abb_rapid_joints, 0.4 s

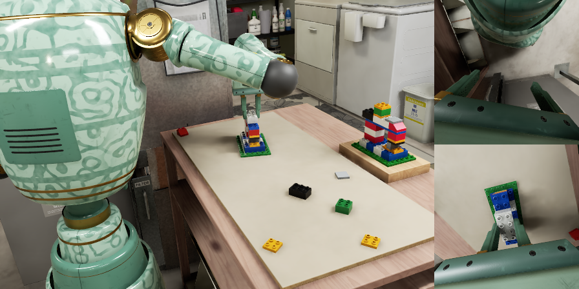R joints -28 65 33 124 110 -117 51, 305 -460 873, 0 1 -100, -12 99 1, 30. L joints 0 4 -46 107 37 -121 87, 244 33 662, 0 0 -100, 0 100 0, 110. Torso joints 294. Base. Camera -903 -473 1321, 91 10 -41, 7 -99 -8
T_ROB_R: MoveAbsJ [-27.8,64.8,32.5,124.5,109.8,-117.5,51.5], vmax, fine, tool0;
T_ROB_R: g_MoveTo 30.2;
T_ROB_L: MoveAbsJ [-0.5,3.8,-46.5,106.9,37.0,-120.8,87.2], vmax, fine, tool0;
T_ROB_L: g_MoveTo 110.0;
Set_torso [293.6];
Set_base [0.0,0.0,0.0];

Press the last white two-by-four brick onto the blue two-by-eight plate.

T_ROB_R: MoveAbsJ [-24.6,62.6,27.4,122.7,105.2,-115.9,49.1], vmax, fine, tool0;
T_ROB_R: g_MoveTo 20.4;
T_ROB_L: MoveAbsJ [-0.2,3.3,-46.4,106.6,37.1,-121.3,87.3], vmax, fine, tool0;
Set_torso [292.4];
Set_base [-0.2,-0.1,-0.1];
